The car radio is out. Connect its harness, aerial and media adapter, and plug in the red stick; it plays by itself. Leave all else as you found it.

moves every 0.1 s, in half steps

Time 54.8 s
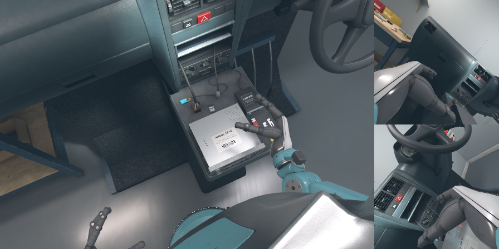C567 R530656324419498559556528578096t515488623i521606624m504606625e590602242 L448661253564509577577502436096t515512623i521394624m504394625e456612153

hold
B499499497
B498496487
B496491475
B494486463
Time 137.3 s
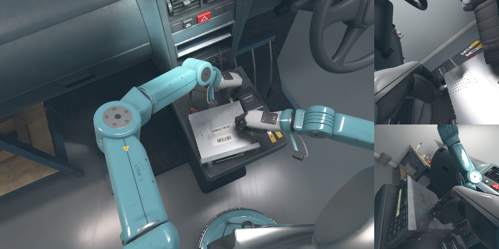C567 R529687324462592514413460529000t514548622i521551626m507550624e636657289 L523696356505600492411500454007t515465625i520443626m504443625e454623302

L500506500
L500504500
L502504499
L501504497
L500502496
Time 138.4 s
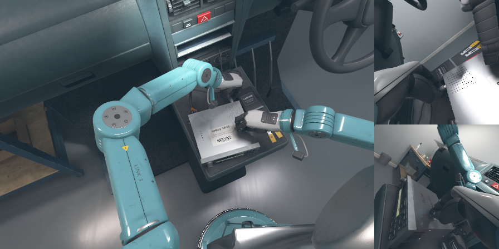C567 R529687324462592514413460529000t514548622i521551626m507550624e636657289 L523696356505600493411501454007t515465625i520443626m504443625e454622302

hold
L496504500
hold
L497504499t503480493m500504499
L498504496
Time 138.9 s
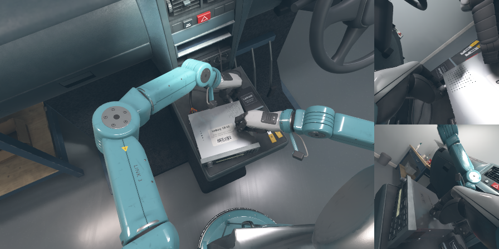C567 R529687324462592514413460529000t514548622i521551626m507550624e636657289 L523696356505600492411501454007t515465625i520443626m504443625e453623301

L500504496
hold
L502504495
hold
hold
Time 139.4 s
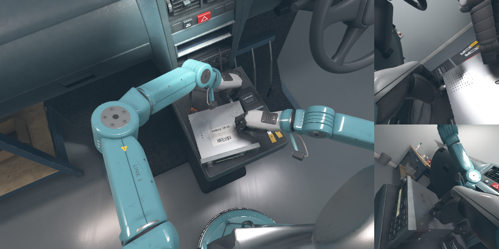C567 R529687324462592513413460529000t514548622i521551626m507550624e636657289 L523696356505600493411501454007t514465625i520443626m504443625e453622301

L499504498
L500504500
L501504502
L499504503498502501500
L499502503500506500500
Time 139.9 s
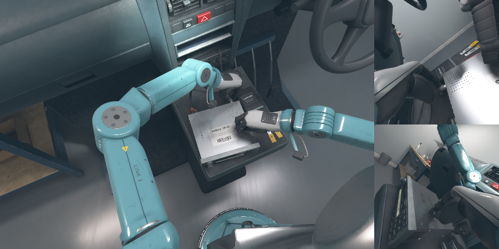C567 R529687324462592514413460529000t514548622i521551626m507550624e636657289 L522696356504600492411500455007t515465625i520443626m504443625e453623302

L501502502499510498500
L502504504499512498500
L502506504500510500500
L501504502500506500500
L500504500500504500500
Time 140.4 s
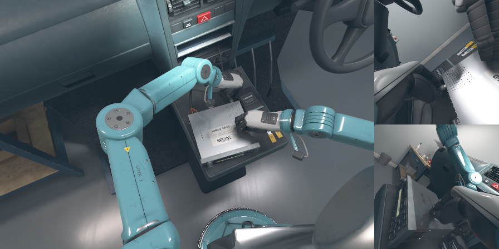C567 R529687324462592514413460529000t514548622i521551626m507550624e636657289 L523696356504600492408501462007t515465625i520443626m504443625e455625302

hold
L500504500
L501504497
Lt502480493
hold
hold
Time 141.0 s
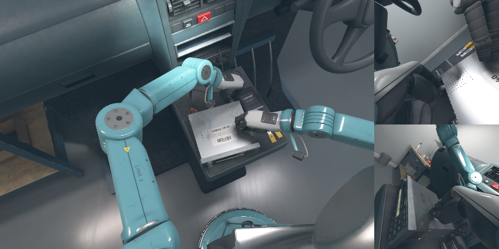C567 R529687324462592514413460529000t514548622i521551626m507550624e636657289 L523696355504600492407501463007t514465625i520443626m504443625e454625302

L501502497
L504502494
L503502492
L502504490m501506497
L502504490e496490500
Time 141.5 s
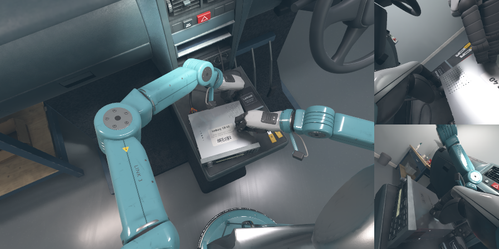C567 R529687324462592513413460529000t514548622i521551626m507550624e636657289 L524696354504600493407501462007t513465624i520443626m504442626e454624301

L503504488
L505504487
L506504484
L507506482
L507506482t506481494
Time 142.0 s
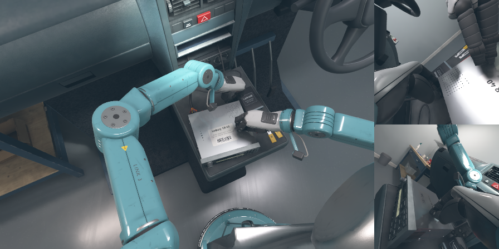C567 R529687324462592513413460529000t514548622i521551626m507550624e636657289 L525696353504600493408501462007t511464624i520443626m504441626e453623302

L507506482
L507506482
Lt508481494
Lt507480493
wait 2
L504506490
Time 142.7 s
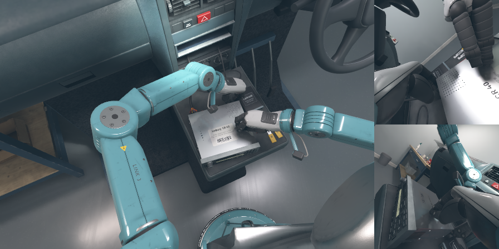C567 R529687324462592513413460529000t514549622i521551626m507550624e636657289 L525696352504600494408501462007t509464624i520443626m504441626e453622301

L504506494
L501506497
L500506500
L500506504
L498506505
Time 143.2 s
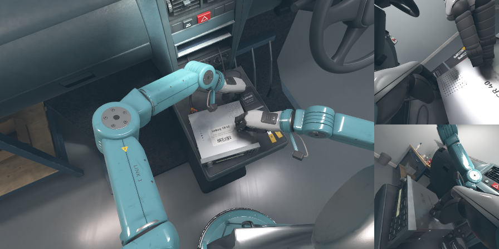C567 R529687324462592514413460529000t514549621i521551626m507550624e636657289 L525696352504600493407501462007t511464624i520443626m504441626e453623301

L498504505
Lt505481493i500515494
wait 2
L499506503t502490497i499508497m500504498
Lt499500500i499500500m500499500
Lt500501500i499499500
L497504503t500501500i500498500m500498500
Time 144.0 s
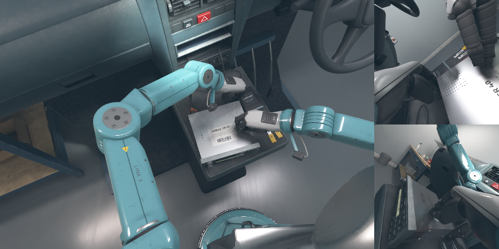C567 R529687324462592514413460529000t514549621i521551626m507550624e636657289 L525696352504600492407501463010t511466625i521442626m504440626e453624302

L495496509t500502500i500498500m500498500
L495484513t500502500i500497500m500497500
L494470518500502500500t502507500i500491499m500493500
L495462519501504502500t503508500i500491499m500493500
L495454519503506501500t503506500
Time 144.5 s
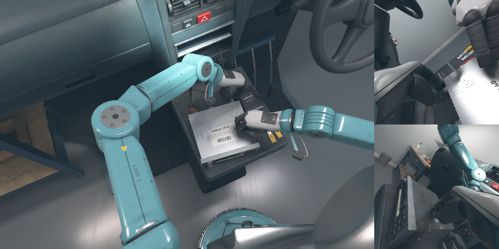C567 R529687324462592514413460529000t514549621i521551626m507550624e636657289 L524690355503600493407501464024t513472625i521433626m504433626e454621302

L496456517503508501500i500498500e504474505
L497474512
L499492507t501500500
hold
hold
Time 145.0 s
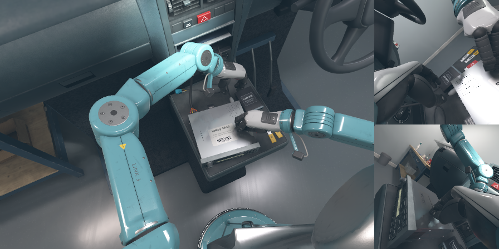C567 R529687324462592514413460529000t514549621i521551626m507550624e636657289 L523684357503600494406500467029t515475624i521431626m504431626e454618303

L479496492505502502500t500497500i500503500m500504500
L454490478513506505500t500495500i500506500m500506500
L431484466519512505500t500495500m500506500
R500536500 L418482461524514505500t500495500i500506500m500506500
R500516500 L408486463525516502500t500496500i500506500m500506500e414486434
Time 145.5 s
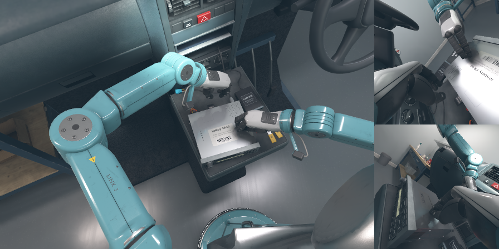C567 R529687324463592513413460529000t514549621i521551626m507550624e636657289 L508680350499599511403502476015t515469625i521438626m504439626e439614294

R502494504 L404496469525518498500t500495500i500506500m500506499e419502428
R508472518496506495500 L402506479525520492500t500495500i500506500m500506499e426524423
R516450539498512496500 L403512487523522488500t500495500i500506500m500506500e441538427
R529450564497518493500i497479489 L410520499521520489500t500495500i500506500m500505500
R539458581497524493500 L421528509518518490500t500495500m500504500
